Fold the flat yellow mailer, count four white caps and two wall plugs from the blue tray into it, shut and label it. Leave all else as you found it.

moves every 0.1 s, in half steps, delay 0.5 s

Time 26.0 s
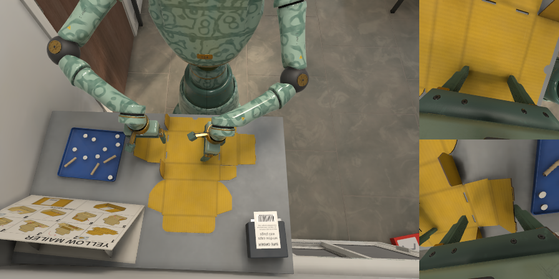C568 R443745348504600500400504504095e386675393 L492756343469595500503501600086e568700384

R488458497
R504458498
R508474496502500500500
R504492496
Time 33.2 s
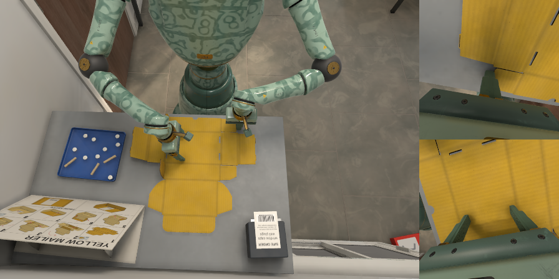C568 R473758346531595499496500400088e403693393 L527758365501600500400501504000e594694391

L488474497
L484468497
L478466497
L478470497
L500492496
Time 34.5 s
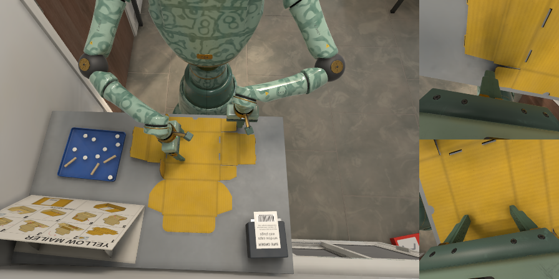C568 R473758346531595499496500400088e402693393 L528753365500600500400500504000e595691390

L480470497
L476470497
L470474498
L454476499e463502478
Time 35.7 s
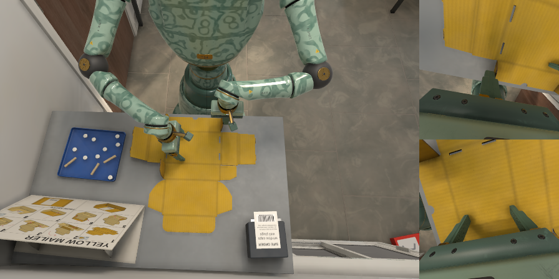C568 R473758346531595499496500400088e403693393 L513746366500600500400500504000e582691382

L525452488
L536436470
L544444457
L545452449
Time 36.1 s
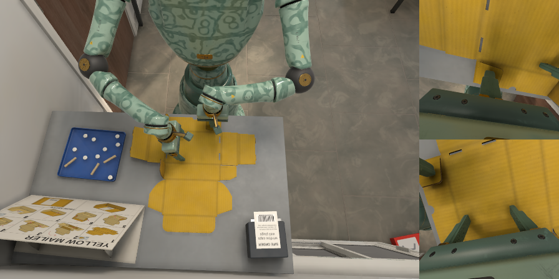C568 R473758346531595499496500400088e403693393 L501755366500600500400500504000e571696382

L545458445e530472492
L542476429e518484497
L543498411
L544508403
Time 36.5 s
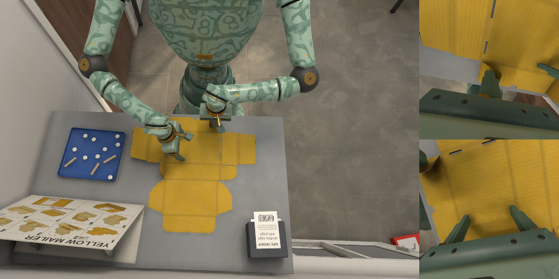C568 R473758346531595499496500400088e403693393 L505748364500600500400500504000e575692380

L544512401
L542518403
L539528410
L530552430
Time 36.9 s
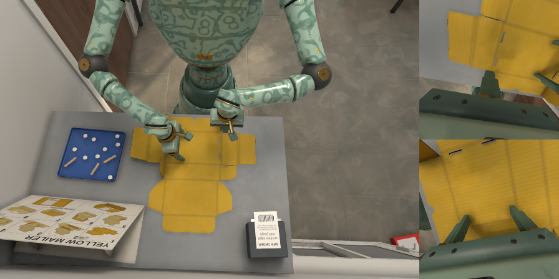C568 R473758346531595499496500400088e402693393 L514739353500600500400500504000e581686378

L519574455
L511576477
L502560492
L492534498
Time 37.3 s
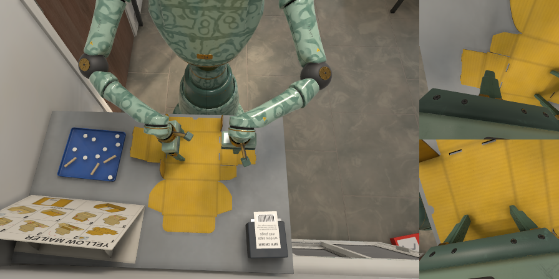C568 R473758346531595499496500400088e402693393 L523741333500600501400500504000e580685377

L488514499
L482508499
L480508499
L486508499
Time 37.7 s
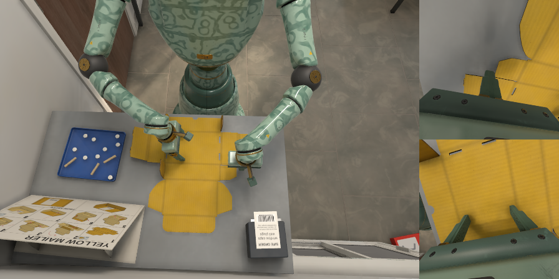C568 R473758346531595499496500400088e402693393 L528754322500600501400500504000e573689377

hold
hold
L492498496
L492486496
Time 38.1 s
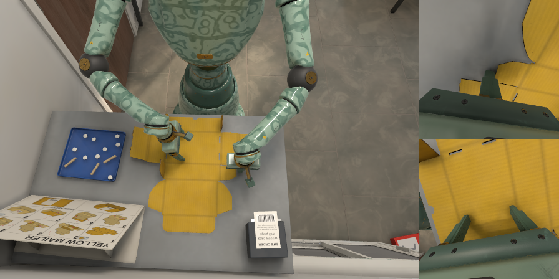C568 R473758346531595499496500400088e403693393 L526757322500600500400500504000e571690377

L488474497
L484468497
L478466497
L476470499
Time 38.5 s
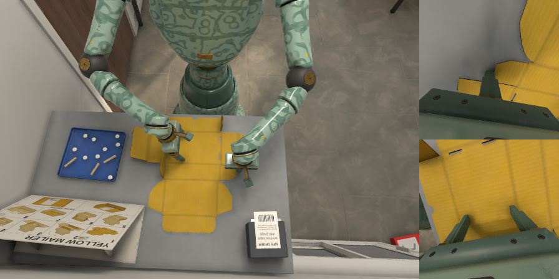C568 R473758346531595499496500400088e403693393 L526757322501600500400501504000e570690377

L498492498
L522522497
L526540496
L512542497
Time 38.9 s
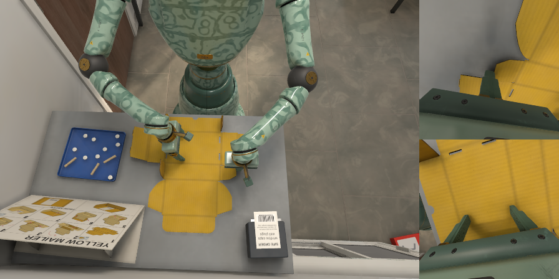C568 R472758345531595499496500400088e402693393 L525754322501600500400501504000e571689376

L492528500
L482508499
L484490499
L488480497
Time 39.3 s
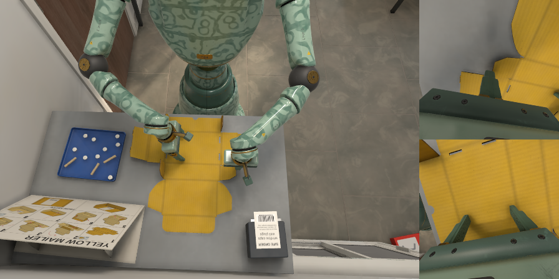C568 R472758345531595499496500400088e403693393 L525751322500600500400500504000e572688376

L484474497
L480470497
L476470497
L468474498
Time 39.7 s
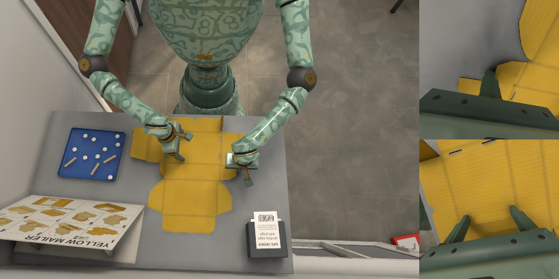C568 R472758345531595499496500400088e402693393 L525756322500600500400500504000e570690377

L452478499
L434482500
L426500500
L426516500
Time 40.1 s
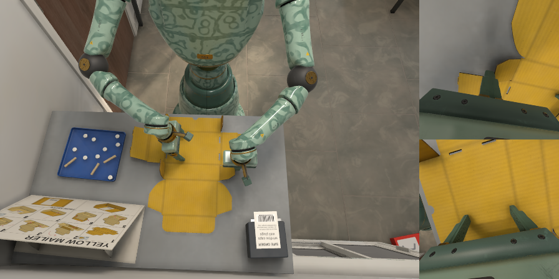C568 R472758345531595499496500400088e403693393 L523751322500600500400500504000e570688376

L436536500
L450550501
L470554500
L488542499
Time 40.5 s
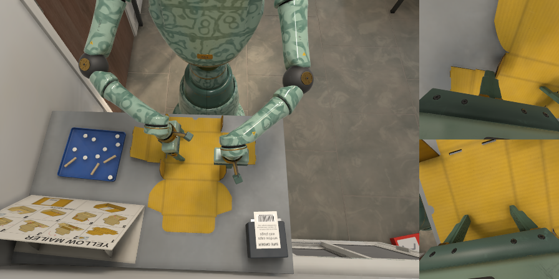C568 R472758345531595499496500400088e403693393 L514746323500600500400500504000e565686374

L510494499
L526454504
L539438518
L546444533
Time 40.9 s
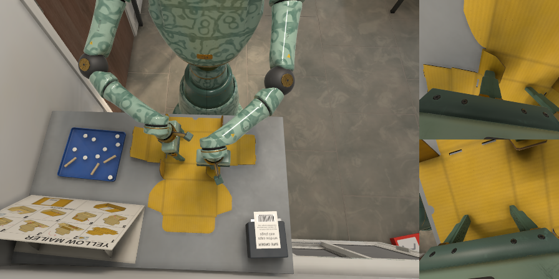C568 R472758345531595499496500400088e403693393 L501752323500600500400500504000e551687374

L549452541
L549458541
L552478537
L556498533504500502532
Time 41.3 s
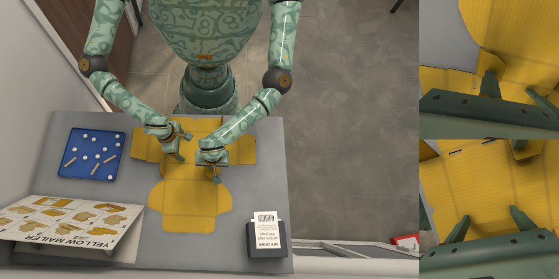C568 R472758345531595499496500400088e402693393 L500753324500600500400500504000e553688374

L558510533504500504500
L556512531502500504540
L552514527500500504532
L545520521502500504540
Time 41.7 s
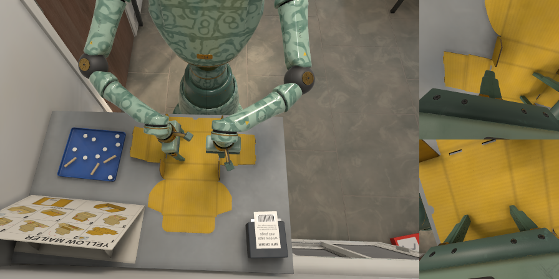C568 R472758345531595499496500400088e402693393 L510740332500600499400500504000e569686375

L535546518502500502533
L527570510502500500507
L516574505
L504558502
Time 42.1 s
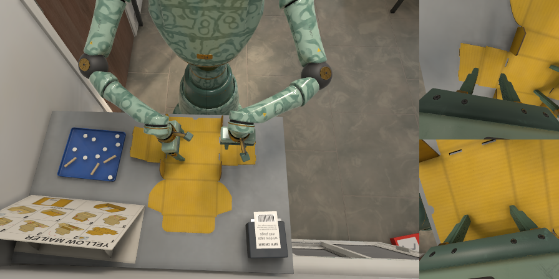C568 R472758345531595499496500400088e402693393 L522741339497600500400497504052e583687380

L496532498
L492512498
L488506497
L484504499500500504500
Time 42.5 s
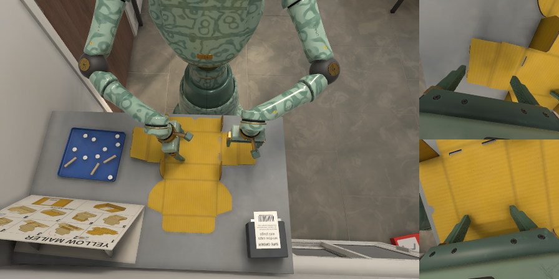C568 R472758345531595499496500400088e402693393 L530750343496600500400496504099e590691386

L484504499
hold
hold
L490496499
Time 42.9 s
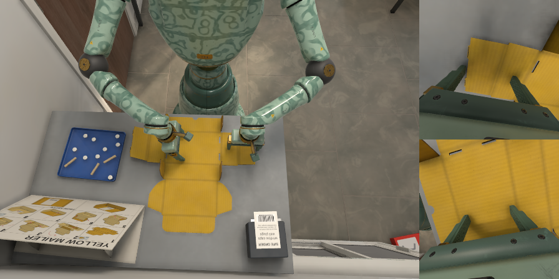C568 R472758345531595499496500400088e403693393 L530757344497600500400497503100e588694388

L490486499
L488472499
L486464499
L480462497
L474460498
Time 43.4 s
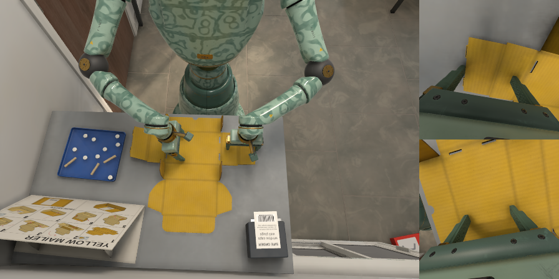C568 R472758345531595499496500400088e403693393 L529757344497600500400497503100e588695387

L468460498
L466464498
L464474498
L470482498
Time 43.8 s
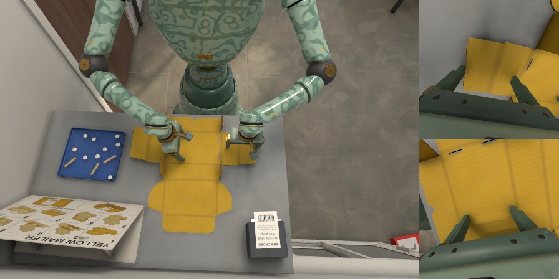C568 R472758345531595499496500400088e402693393 L529752344497600500400497503100e589693386

L500502498
L534524496
L552540497
L546548497
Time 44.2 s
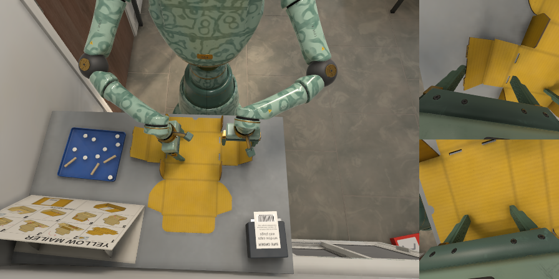C568 R472758345531595499496500400088e403693393 L524744344496600500400496503100e587689383

L526552496
L506552498
L490532499
L480506499
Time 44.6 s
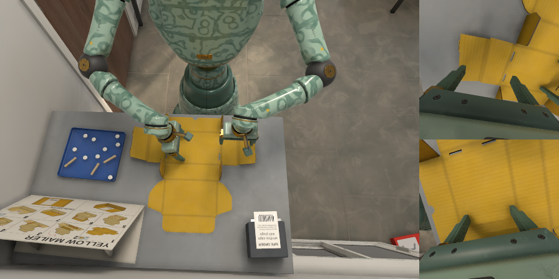C568 R472758345531595499496500400088e402693393 L524744344495600500400495503099e587689383

L482482497
L482470499
L476462499
L472458498
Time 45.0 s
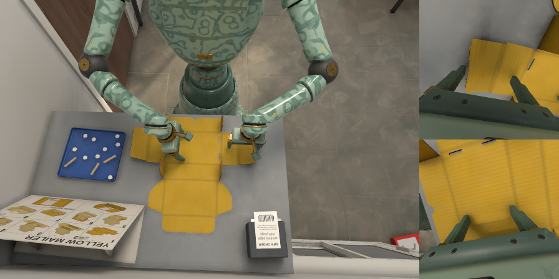C568 R472758345531595499496500400088e402693393 L530755344495600501400495503099e590693388

L468454498
L466450498500500500495
L464454498
L464460498500500500485
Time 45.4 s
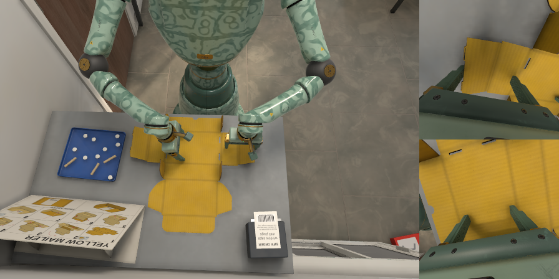C568 R472758345531595499496500400088e403693393 L527753344496600500400496503100e588693386

L466468498
L468474498500502500480
L462480498
L454486499502500502480e463500486
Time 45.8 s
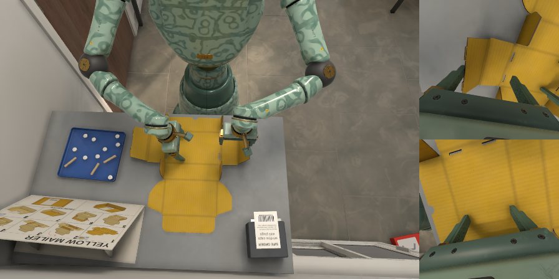C568 R472758345531595499496500400088e403693393 L521743344496600500400496503095e585689382

L442492499
L432500500500500500491
L424514501
L424526501
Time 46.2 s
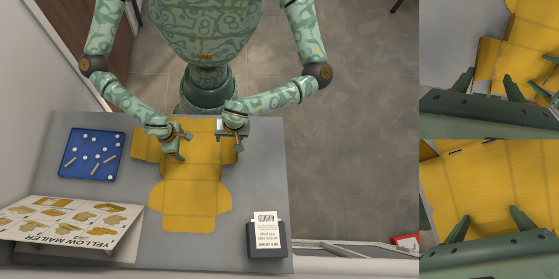C568 R472758345531595499496500400088e403693393 L515736344496600500400496503065e581685377

L450522499
hold
hold
hold
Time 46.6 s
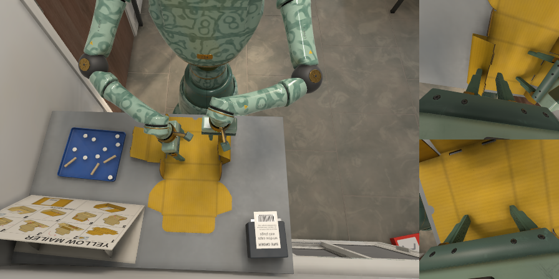C568 R472758345531595499496500400088e402693393 L503733345496600500400496503032e571685374

hold
L526476496
L554448493
L570436492
